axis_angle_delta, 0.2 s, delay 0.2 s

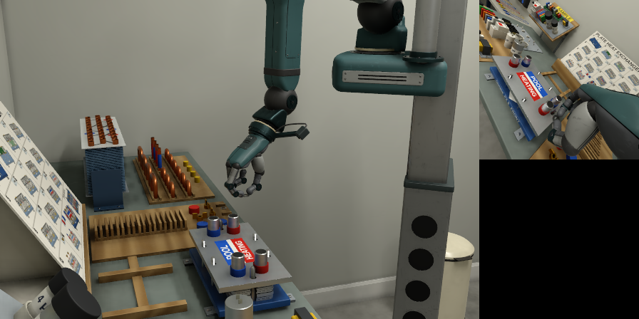R 281 418 122, -1 6 -100, 54 84 4, 3, tips 18 34 106, 18 58 108, 6 45 65. Base. Camera -93 1444 526, 34 -90 -28, -94 -35 0

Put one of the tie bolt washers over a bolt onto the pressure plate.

position: -4.4 6.8 -3.1; rotation: 0.04 0.05 1.00 7.8; gripper: 0.0; thumb: 0.0 0.3 -0.2; index: 0.1 -0.3 -0.2; middle: 0.0 0.0 0.0
base: 0.0 0.0 0.0
